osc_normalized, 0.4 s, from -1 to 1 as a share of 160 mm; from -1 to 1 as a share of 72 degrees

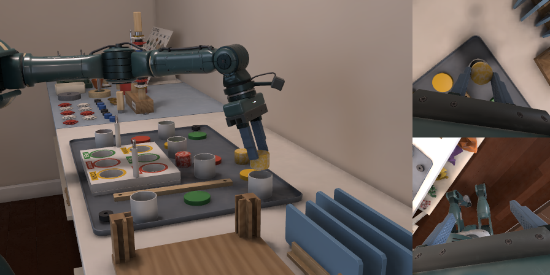R 269 -175 296, -1 0 -100, 0 -100 0, 110. L 688 277 110, 30 -8 -95, -26 -97 0, 41. Base. Camera 860 -733 448, -26 92 -29, 96 27 -2

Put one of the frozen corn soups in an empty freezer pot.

[0.000, 0.000, 0.000, 0.000, 0.000, 0.000, -1.00, 0.008, 0.022, -0.161, 0.000, 0.000, 0.000, 0.32, 0.000, 0.000, 0.000]
